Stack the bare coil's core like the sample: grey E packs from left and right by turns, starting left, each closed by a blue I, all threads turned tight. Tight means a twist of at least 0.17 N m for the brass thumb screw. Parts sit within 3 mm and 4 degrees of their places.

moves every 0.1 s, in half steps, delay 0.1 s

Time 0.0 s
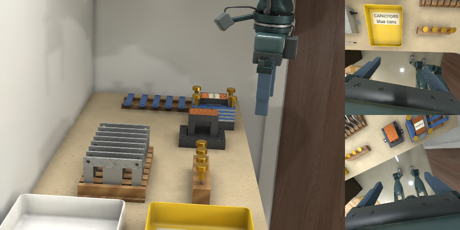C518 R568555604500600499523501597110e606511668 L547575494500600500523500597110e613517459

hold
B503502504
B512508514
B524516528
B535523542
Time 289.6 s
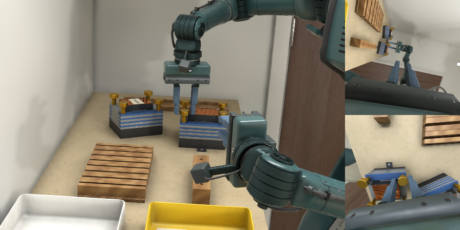C518 R513615598500600500403500475031e550553664 L529582487476499597500400499017e614600443

R498500499499380502500
R500500500500382500500
R500500500502382501500
R500500500500378500500e497492498
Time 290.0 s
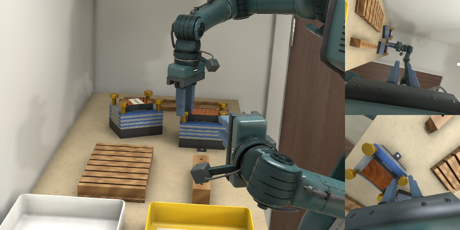C518 R513615598501600500458500409031e549552663 L529583487476499597500400499017e614600443

R500500500500378500500
R499500502499380502500
R500500500499380502500
R500500500500396500485
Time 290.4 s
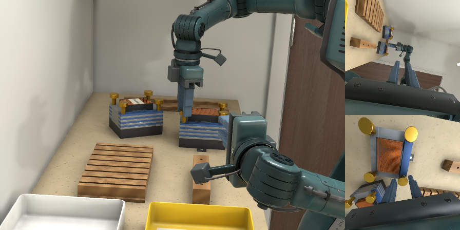C518 R513615598500600500544500410031e549551663 L529582487476499597500400499017e614600443

R500500500500476500500e498494499
R500500500500568500500
R500500500500614500500
R500500500500620500500
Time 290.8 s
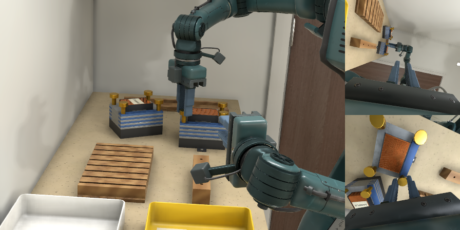C518 R513615598500600500542500409024e549550663 L529583487476499597500400499017e614600443

R500500500500622500500
R500500500500622500500e500500500
R500500500500620500500
R499500502500618500500
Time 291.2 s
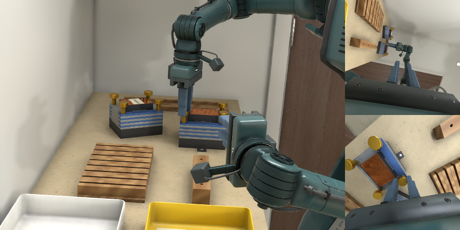C518 R513615598500600500456500410024e549552663 L529582487476499597500400499017e614600443

R499500502500622500500
R499500502500622500500e500500500
R499500502500622500500
R499500502500620500500
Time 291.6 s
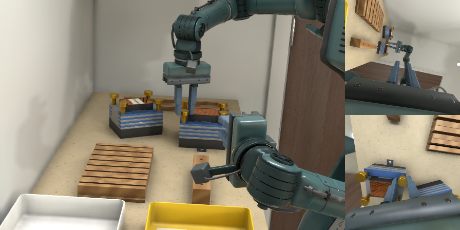C518 R513615598500600500402500478024e549553663 L529583487476499597500400499017e614600443

R499500502500620500500
R501500503500620500500
R502500501500620500500
R502500501500620500500e500498500
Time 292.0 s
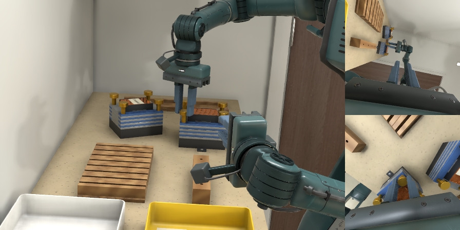C518 R513615598500600500429500570024e550555663 L529583487476499597500400499017e614600443

R502500501500622500500
R502500501500620500500
R502500501500620500500
R502500501498622499500
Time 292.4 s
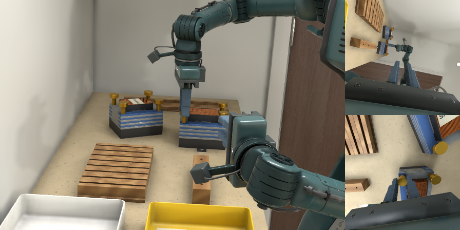C518 R513615598500600500499500600024e550555663 L529583487476499597500400499017e614600443

R502500501498620499500
R502500501500620500500e500500500
R500500500500622500500
R500500500500622500500
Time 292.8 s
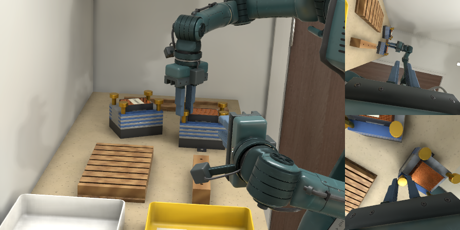C518 R513615598499600500577500564024e550556663 L529583487476499597500400499017e614600443

R500500500498620499500
R500500500498612499500
R500500500500570500500
R500500500501526498500
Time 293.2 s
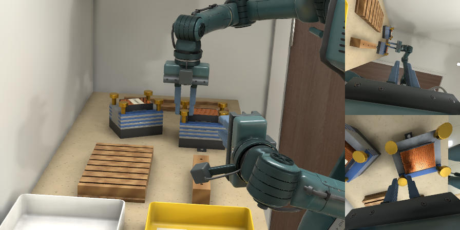C518 R513615598500600500599500486024e551558663 L529582487476499597500400499017e614600443

hold
R500500500500500500500
hold
R500500500500492500510
R500500500500450500507e499492502
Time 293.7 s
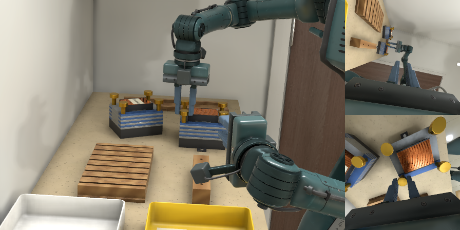C518 R513615598500600500598500481024e550558663 L529582487476499597500400499017e614600443

R500500500500406500500
R500500500500386500500
R500500500500382500500
R500500500500380500500e500488504
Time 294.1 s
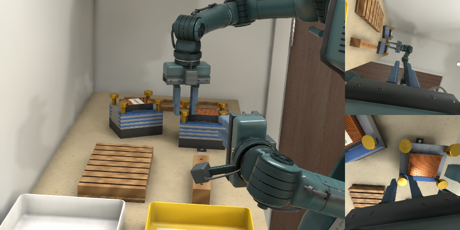C518 R513615598500600500593500537031e550557663 L529582487476499597500400499017e614600443

R500500500500382500500
R500500500500380500500
R501500498500380500500
R500500500500382500500
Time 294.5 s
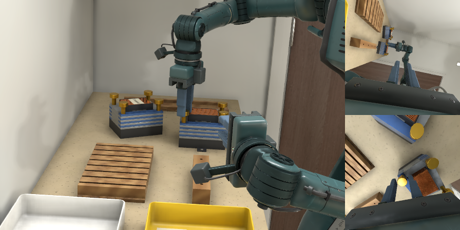C518 R513615598500600500529500596031e550556663 L529583487476499597500400499017e614600443

R500500500500380500500e499490502
R500500500500382500500
R500498500500380500500
R500500500500380500500
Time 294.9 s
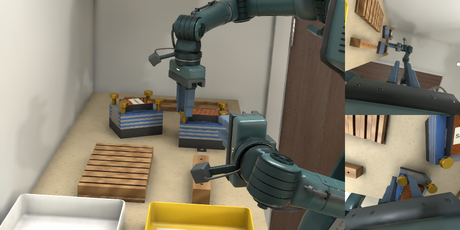C518 R513615598500600500445500584031e550554663 L529582487476499597500400499017e614600443

R500500500500382500500
R500500500500382500500e499492502
R500500500500380500500
R500500500500380500500
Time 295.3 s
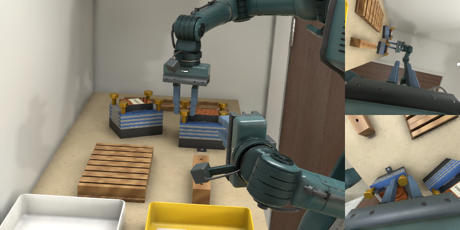C518 R513615598500600500401500511031e549553663 L529583487476499597500400499017e614600443

R500500500500380500500
R500500500500380500500e497490498
R500500500500396500483
R500500500500478500500
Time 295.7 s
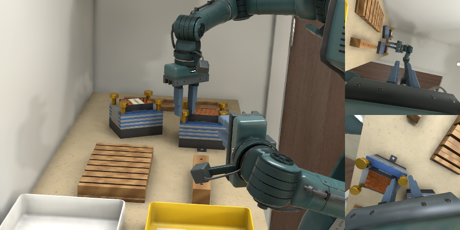C518 R513615598501600500429500430031e549552663 L529582487476499597500400499017e614600443

R500500500500568500500
R499500502500612500500
R499500502500618500500e502502501
R499500502502620501500
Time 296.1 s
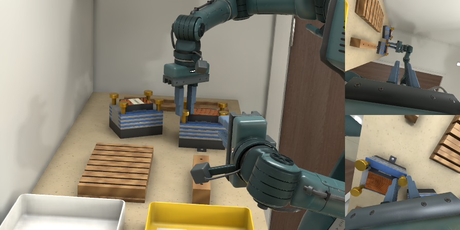C518 R513615598500600500413500450024e549553663 L529583487476499597500400499017e614600443

R499500502502620501500
R500500500500620500500
R502500501500620500500e500500500
R502500501500620500500
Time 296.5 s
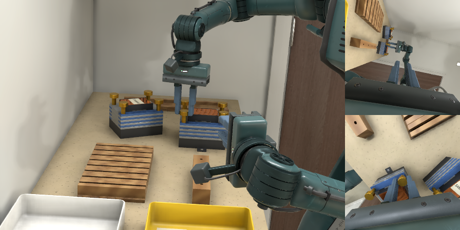C518 R513615598500600500407500536024e549554663 L529583487476499597500400499017e614600443

R502500501500620500500
R502500501500620500500
R502500501500620500500
R502500501501622498500
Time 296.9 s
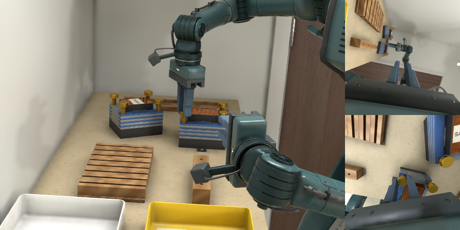C518 R513615598500600500468500595024e550555663 L529582487476499597500400499017e614601443

R502500501501620498500e500502500
R502500501500622500500
R502500501500620500500
R502500501500622500500
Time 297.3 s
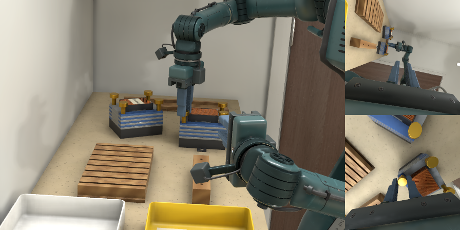C518 R513615598500600500553500585024e550556663 L529582487476499597500400499017e614600443

R500500500500614500500e500502500
R500500500500574500500
hold
hold
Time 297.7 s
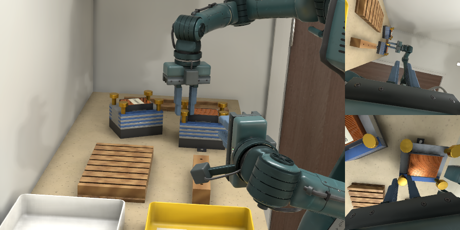C518 R513615598500600500597500525024e550557663 L529583487476499597500400499017e614601443

R500500500500502500500
hold
R500500500500506500500
R500500500500526500500
R500500500500544500500
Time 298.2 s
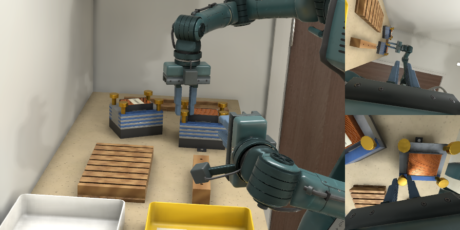C518 R513615598500600500597500523024e550557663 L529582487476499597500400499017e614601443

R500500500500534500500
hold
hold
R500500500500502500510
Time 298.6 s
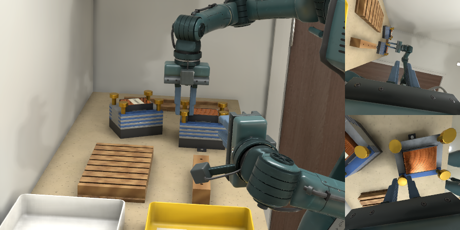C518 R513615598500600500600500503024e550558663 L529582487476499597500400499017e614601443

hold
hold
hold
R500500500500498500500
R500494500500486500500
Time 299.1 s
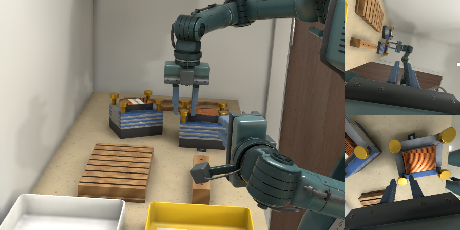C518 R513615598500600500600500502034e550558663 L529582487476499597500400499017e614601443

R500484500500468500500
R502470501500438500500
R504464500500412500500
R509470500500396500500e500478504
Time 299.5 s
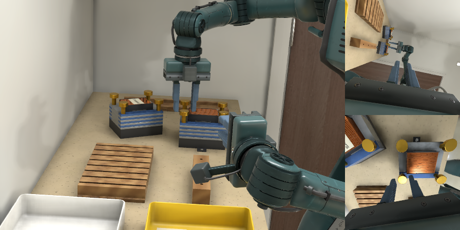C518 R513612598500600500596500527034e550556663 L529582487476499597500400499017e614601443

R514482499500386500500
R519494499500382500500
R521500500500382500500
R521502500500382500500
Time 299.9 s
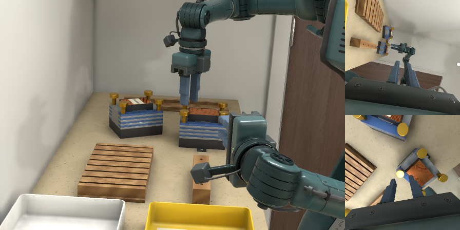C518 R516607598500600500546500589034e551553665 L529582487476499597500400499017e614600443

R521502500500382500500
R523500499500382500500
R523500499501382498500e505488507
R523502499501380498500
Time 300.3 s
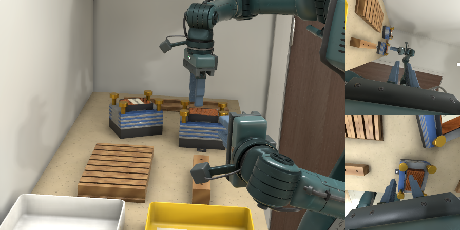C518 R521608598500600500462500592034e553553666 L529582487476499597500400499017e614601443

R521502500500380500500
R523502499500380500500
R523500499500380500500
R521500500500380500500
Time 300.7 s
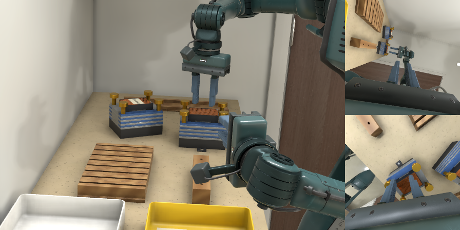C518 R526608598500600500402500518034e554552668 L529582487476499597500400499017e614600443

R521502500500380500500
R522502498500382500500e505490507
R523502499500380500500
R522500498500380500500
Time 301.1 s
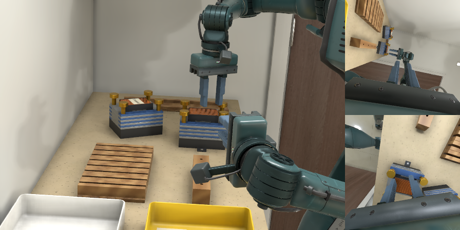C518 R530608598500600500417500444034e555551668 L529583487476499597500400499017e614600443

R523502499500382500500
R522502501500380500500
R521502500500380500500
R516508500500384500500
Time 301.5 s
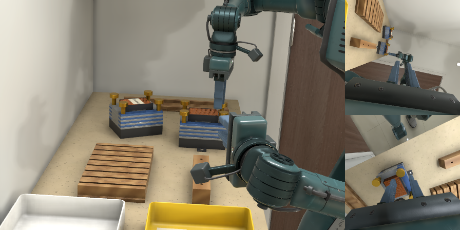C518 R535609598500600500491500400034e556550669 L529582487476499597500400499017e614600443

R512514500500386500500e502496504
R507520499498392499500
R503524499498404499500
R502522501500426500500
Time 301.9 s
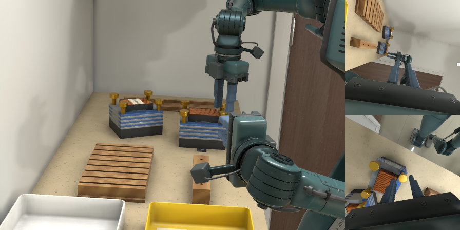C518 R538611597500600500568500426034e557550670 L529582487476499597500400499017e614600443

R500514500500460500482
R500506500500526500500
R500502500500588500500
R500500500500616500500
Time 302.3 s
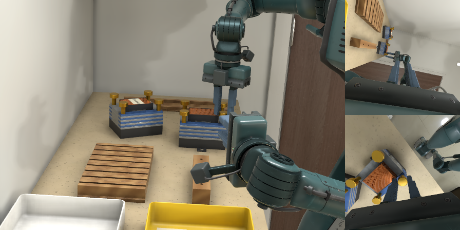C518 R538615597500600500584500445025e557551670 L529582487476499597500400499017e614600443

R500500500500622500500e502502501
R500500500500622500500
R499500502500620500500
R499500502501622498500
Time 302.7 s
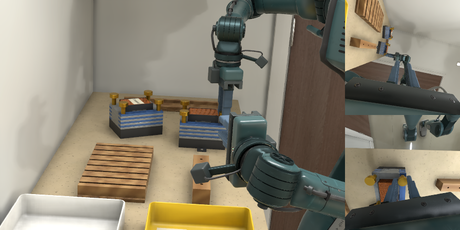C518 R538615597500600500512500401024e557552670 L529582487476499597500400499017e614600443

R499500502501620498500
R499500502502620501500e498500499
R499500502502620501500
R499500502501620498500
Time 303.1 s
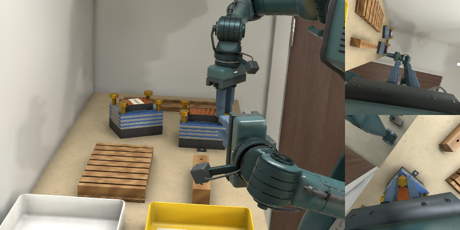C518 R538615597500600500430500429024e558554670 L529583487476499597500400499017e614600443

R499500502501622498500
R499500502501622498500
R499500502501622498500
R501500503501622498500e500498500
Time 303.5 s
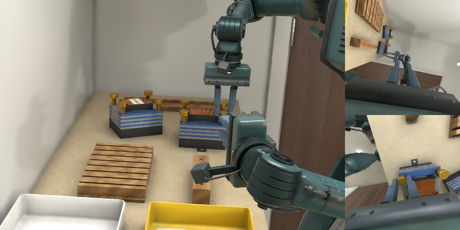C518 R538615597500600500400500509024e558555670 L529583487476499597500400499017e614600443

R501500503501620498500
R501500503501620498500
R501500503501620498500
R502500501501622498500
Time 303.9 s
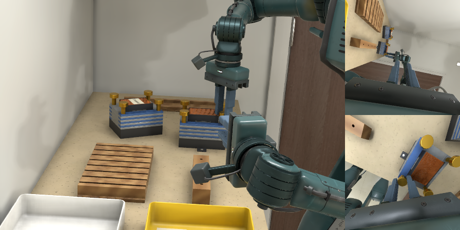C518 R538615597500600500444500583024e558556670 L529583487476499597500400499017e614600443

R502500501501622498500
R502500501500620500500
R502500501500622500500e502502501
R502500501500620500500
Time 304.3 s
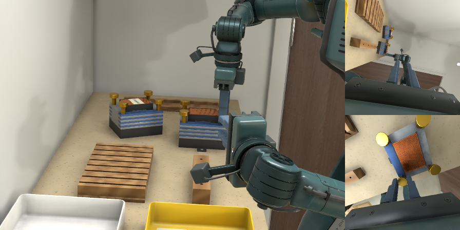C518 R538615597500600500530500595024e559558670 L529583487476499597500400499017e614600443

R502500501500620500500
R500500500500622500500
R500500500500612500500
R500500500500572500500
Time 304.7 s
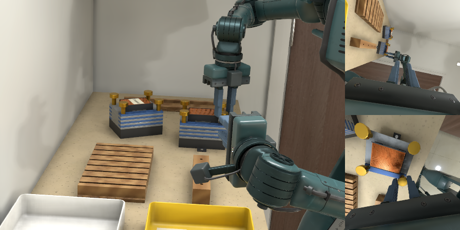C518 R538615597500600500593500537024e559559670 L529582487476499597500400499017e614601443

R500500500498528499500
hold
hold
R500500500500450500510e497492498
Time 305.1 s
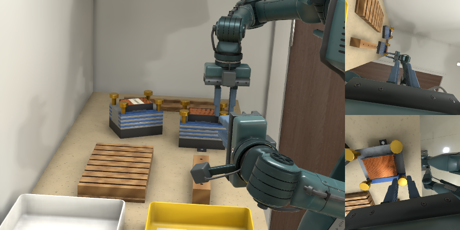C518 R538615597500600500600500505024e560559670 L529582487476499597500400499017e614601443

R500500500500402500507
R500500500500380500500
R500500500500380500500
R500500500500378500500
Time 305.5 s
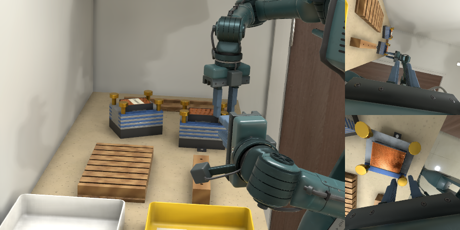C518 R538615597500600500581500558031e559558670 L529582487476499597500400499017e614600443

R500500500500382500500e496490500
R500500500500382500500
R500500500500380500500
R500500500500378500500
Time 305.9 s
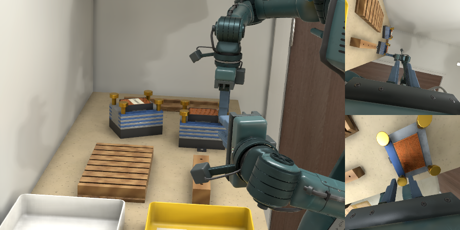C518 R538615598500600500506500600031e558557670 L529583487476499597500400499017e614601443

R500500500499380502500
R500500500499382502500e498490499
R500500500500380500500
R500500500500378500500
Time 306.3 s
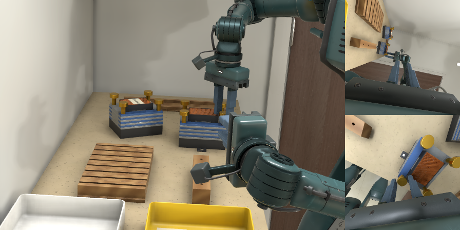C518 R538615598500600500426500568031e558556670 L529582487476499597500400499017e614600443

R501500498500380500500
R500500500500380500500
R500500500500380500500
R500500500499380502500e499488502
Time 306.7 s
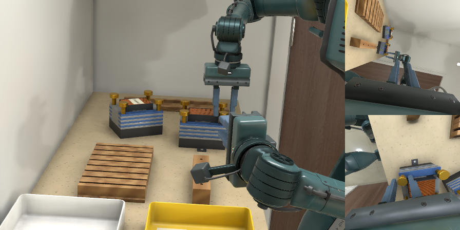C518 R538615597500600500401500485031e558555670 L529582487476499597500400499017e614600443

R500500500499378502500
R500500500500378500500
R500500500500380500500
R500500500500380500500
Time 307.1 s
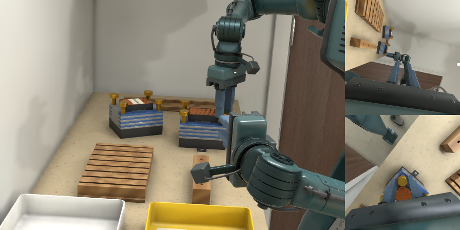C518 R538615597500600500449500414031e557553670 L529582487476499597500400499017e614600443

R500500500500380500500
R500500500499378502500
R500500500499380502500e499488502
R500500500500382500500
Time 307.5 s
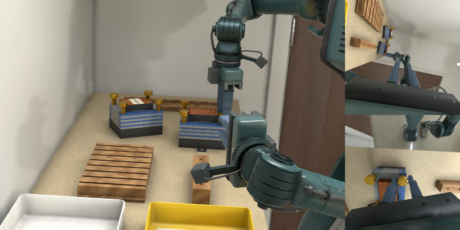C518 R538615597500600500536500407031e557553670 L529583487476499597500400499017e614600443

R500500500500396500485
R500500500500476500500
R500500500500568500500
R500500500500612500500
